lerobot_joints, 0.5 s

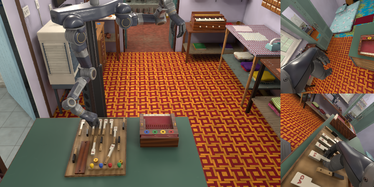R joints 85 -8 -22 83 36 -89 -111, 286 -312 849, 5 5 -100, 72 69 7, 7, tips 15 34 124, 24 56 126, 6 57 125, -9 41 58, -21 41 52. L joints 63 89 -50 101 74 -98 30, 484 304 1357, 0 0 -100, -100 0 0, 18, tips 15 -30 124, 21 -62 125, 4 -64 125, -12 -65 122, -28 -67 109. Torso joints 778. Base. Camera 1282 -954 1890, -55 62 -56, 75 67 0
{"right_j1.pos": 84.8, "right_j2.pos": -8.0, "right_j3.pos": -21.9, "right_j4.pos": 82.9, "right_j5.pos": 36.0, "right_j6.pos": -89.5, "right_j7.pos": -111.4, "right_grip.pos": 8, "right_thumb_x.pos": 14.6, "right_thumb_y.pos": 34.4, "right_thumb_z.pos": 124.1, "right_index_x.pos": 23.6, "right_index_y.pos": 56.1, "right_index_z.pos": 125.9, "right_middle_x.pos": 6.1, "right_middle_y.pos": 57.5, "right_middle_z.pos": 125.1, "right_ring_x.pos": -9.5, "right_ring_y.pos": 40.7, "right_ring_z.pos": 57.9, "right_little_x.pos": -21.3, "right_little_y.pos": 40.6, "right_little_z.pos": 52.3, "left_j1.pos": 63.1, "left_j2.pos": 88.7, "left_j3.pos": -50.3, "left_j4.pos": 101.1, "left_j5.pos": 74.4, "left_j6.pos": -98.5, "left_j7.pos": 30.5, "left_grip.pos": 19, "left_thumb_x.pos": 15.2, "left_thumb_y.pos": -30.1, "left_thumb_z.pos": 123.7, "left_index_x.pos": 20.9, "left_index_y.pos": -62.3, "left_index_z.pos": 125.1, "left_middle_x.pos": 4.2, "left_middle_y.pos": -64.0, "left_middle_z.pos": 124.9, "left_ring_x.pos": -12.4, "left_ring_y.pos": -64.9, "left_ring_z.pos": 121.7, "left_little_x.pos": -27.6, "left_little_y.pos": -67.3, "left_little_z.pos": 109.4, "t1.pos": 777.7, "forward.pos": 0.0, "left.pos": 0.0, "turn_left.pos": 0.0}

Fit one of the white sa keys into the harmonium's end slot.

{"right_j1.pos": 84.6, "right_j2.pos": -8.3, "right_j3.pos": -21.8, "right_j4.pos": 85.2, "right_j5.pos": 35.9, "right_j6.pos": -91.1, "right_j7.pos": -110.2, "right_grip.pos": 0, "right_thumb_x.pos": 16.7, "right_thumb_y.pos": 46.5, "right_thumb_z.pos": 120.5, "right_index_x.pos": 22.6, "right_index_y.pos": 49.8, "right_index_z.pos": 123.5, "right_middle_x.pos": 5.6, "right_middle_y.pos": 51.6, "right_middle_z.pos": 122.3, "right_ring_x.pos": -10.5, "right_ring_y.pos": 41.7, "right_ring_z.pos": 56.9, "right_little_x.pos": -21.4, "right_little_y.pos": 41.6, "right_little_z.pos": 51.3, "left_j1.pos": 62.3, "left_j2.pos": 88.1, "left_j3.pos": -51.1, "left_j4.pos": 100.6, "left_j5.pos": 73.8, "left_j6.pos": -97.6, "left_j7.pos": 29.6, "left_grip.pos": 21, "left_thumb_x.pos": 14.6, "left_thumb_y.pos": -29.7, "left_thumb_z.pos": 124.8, "left_index_x.pos": 20.9, "left_index_y.pos": -64.3, "left_index_z.pos": 125.1, "left_middle_x.pos": 4.2, "left_middle_y.pos": -65.0, "left_middle_z.pos": 124.9, "left_ring_x.pos": -12.4, "left_ring_y.pos": -64.9, "left_ring_z.pos": 121.7, "left_little_x.pos": -27.6, "left_little_y.pos": -67.4, "left_little_z.pos": 109.4, "t1.pos": 777.7, "forward.pos": 0.0, "left.pos": 0.2, "turn_left.pos": 0.0}
